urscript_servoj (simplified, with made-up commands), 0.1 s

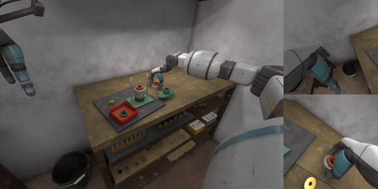R joints -12 83 48 89 78 -52 13, 651 -783 23, 2 0 -100, 96 -28 2, 64, tips 21 16 153, 33 100 154, 9 100 154. L joints 141 20 -80 103 70 -96 81, 721 -109 283, 0 0 -100, -100 0 0, 119, tips 22 14 152, 30 -130 154, 6 -130 154. Torso joints 278. Camera 234 -71 448, 52 -67 -53, -79 -61 0
right: servoj([-0.2112, 1.4538, 0.8446, 1.5568, 1.3532, -0.9094, 0.2299])
right: rq_move(119)
right: set_thumb([0.021, 0.016, 0.153])
right: set_index([0.033, 0.100, 0.154])
right: set_middle([0.009, 0.100, 0.154])
left: servoj([2.4687, 0.3460, -1.4013, 1.8024, 1.2289, -1.6829, 1.4067])
left: rq_move(0)
left: set_thumb([0.022, 0.014, 0.152])
left: set_index([0.030, -0.130, 0.154])
left: set_middle([0.006, -0.130, 0.154])
set_torso([0.278])

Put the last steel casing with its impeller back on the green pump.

right: rq_move(135)
right: set_thumb([0.021, 0.020, 0.153])
right: set_index([0.033, 0.095, 0.154])
right: set_middle([0.009, 0.095, 0.154])
